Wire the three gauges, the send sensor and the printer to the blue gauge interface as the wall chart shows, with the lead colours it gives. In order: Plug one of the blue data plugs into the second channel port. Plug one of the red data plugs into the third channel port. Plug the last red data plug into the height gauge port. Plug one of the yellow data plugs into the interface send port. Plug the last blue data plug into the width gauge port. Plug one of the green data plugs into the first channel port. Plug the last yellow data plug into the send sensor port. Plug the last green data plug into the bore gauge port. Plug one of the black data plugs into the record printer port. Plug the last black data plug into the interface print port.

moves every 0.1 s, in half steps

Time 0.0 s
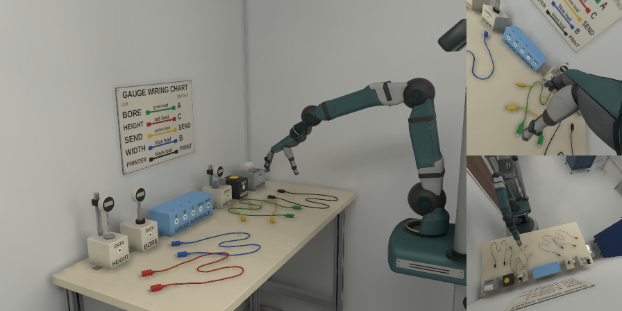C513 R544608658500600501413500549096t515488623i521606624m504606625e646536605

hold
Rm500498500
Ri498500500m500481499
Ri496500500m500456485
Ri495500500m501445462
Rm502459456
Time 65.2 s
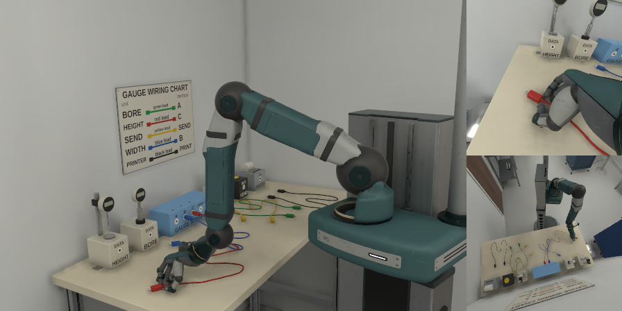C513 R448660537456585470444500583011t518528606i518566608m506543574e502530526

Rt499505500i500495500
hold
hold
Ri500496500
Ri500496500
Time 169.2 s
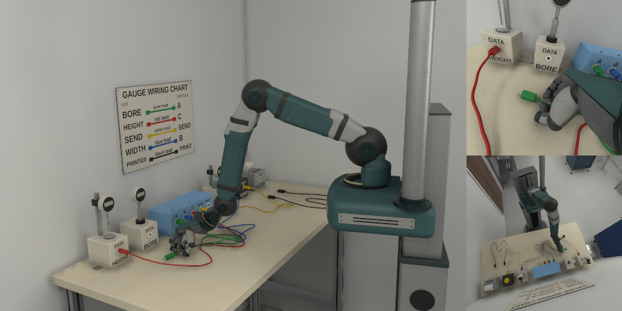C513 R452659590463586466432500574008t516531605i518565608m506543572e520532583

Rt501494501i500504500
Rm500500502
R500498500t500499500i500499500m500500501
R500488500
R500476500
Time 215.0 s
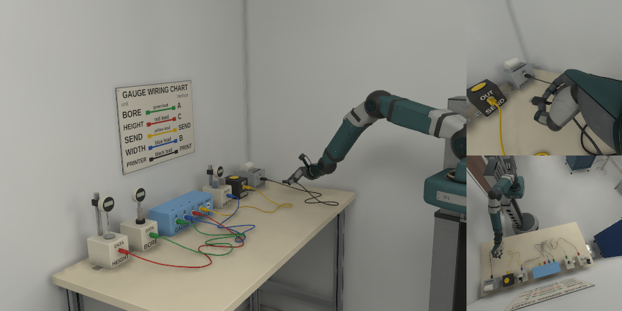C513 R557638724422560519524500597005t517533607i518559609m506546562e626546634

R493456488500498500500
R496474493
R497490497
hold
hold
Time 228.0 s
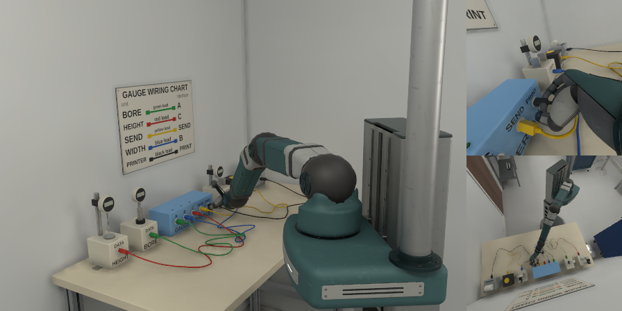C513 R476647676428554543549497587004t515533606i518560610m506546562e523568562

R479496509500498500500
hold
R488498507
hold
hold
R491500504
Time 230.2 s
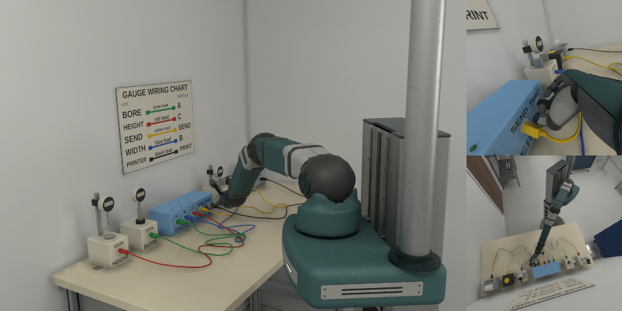C513 R475646676427554543549497587011t518529606i517567608m506543574e523568562

Rt500496500m500501504
R500502498t500496500i500499500
R508498494
R517490488t499497501
R531478481500504500500m500500499
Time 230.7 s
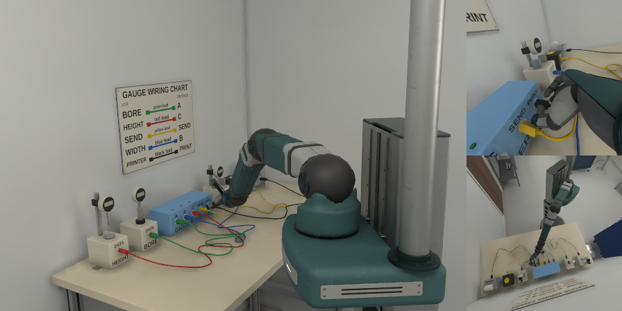C513 R477645675428554543549497587014t518526606i517566608m506544577e523565562

R541468475t498499500m500500498
R548460471500504500500t499501500
R549454469500506500500t499495500i499507500
R547446470500506500500t498491501i498511500m500500499
R542440473i499509500
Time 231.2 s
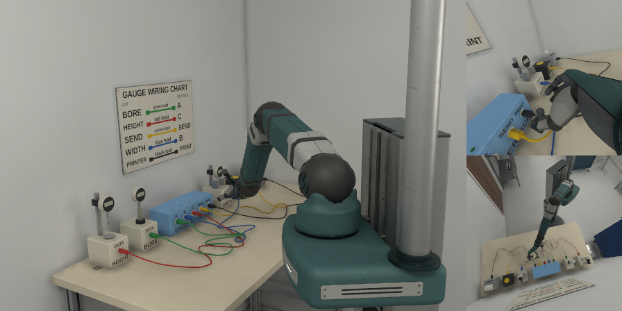C513 R490633667430554547554496584025t516519607i516574608m506544575e528546560

R532434477500504500500t499496500
R523428483
R520426486500502500500i500501500
R517428488
R515440489498502500500
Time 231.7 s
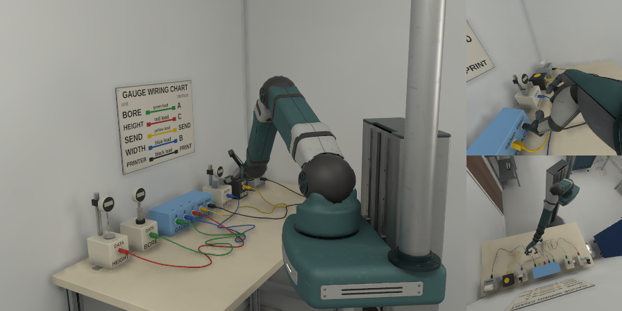C513 R496615663431554549556496583028t516517607i516577608m506544574e532529554

R510454492
R505476495
hold
R500498500
hold
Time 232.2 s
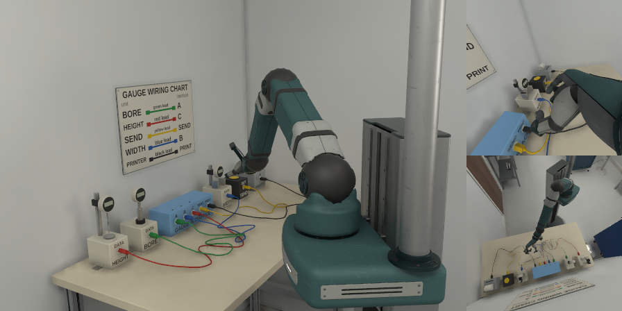C513 R498610662432554549556497582028t516517607i516577608m506544574e533523551

hold
hold
hold
hold
hold
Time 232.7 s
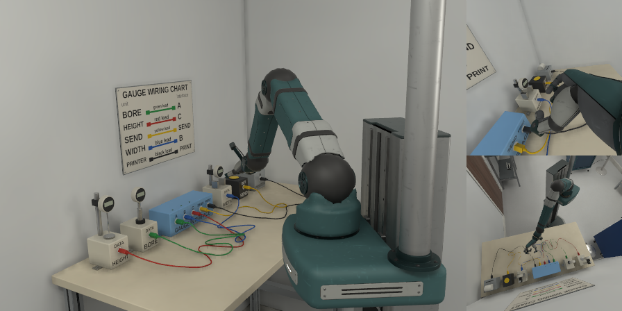C513 R498610662432554549556497583028t516517607i516577608m506544574e533523551

hold
hold
hold
hold
hold
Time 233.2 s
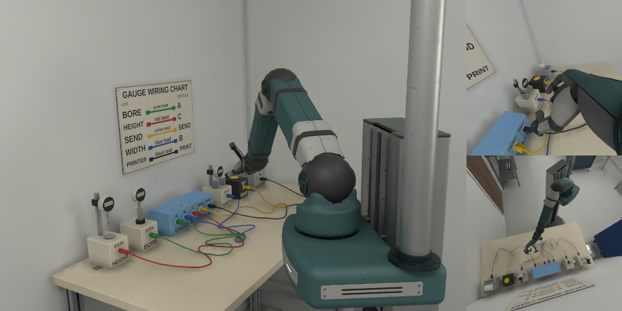C513 R498610662432554549556497583028t516517607i516577608m506544574e533523551

done
